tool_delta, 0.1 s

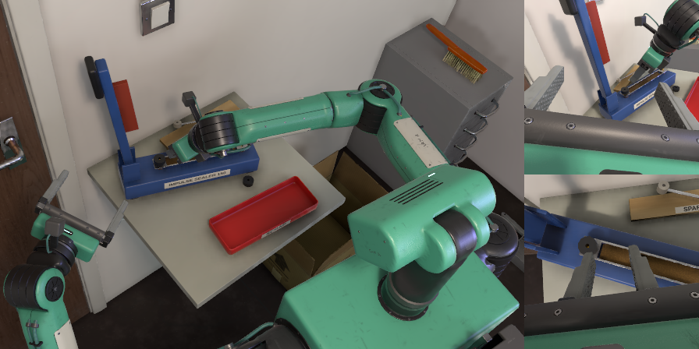R -60 1085 856, -41 82 41, 71 0 71, 40. L -201 923 607, 28 7 96, 91 31 -28, 110. Base. Camera 1216, 10 80 59, 99 -12 0

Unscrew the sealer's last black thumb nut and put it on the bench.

R517478518481502526500 L500500500500500500500 B500500500
